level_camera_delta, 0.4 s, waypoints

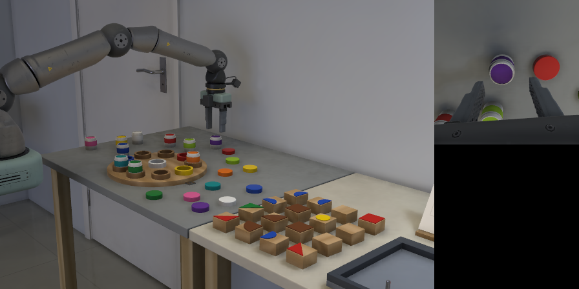R -5 445 1868, 0 100 0, 66 0 -75, 58. Camera 522, 0 26 97, 100 0 0

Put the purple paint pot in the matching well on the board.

R503506509501500499500
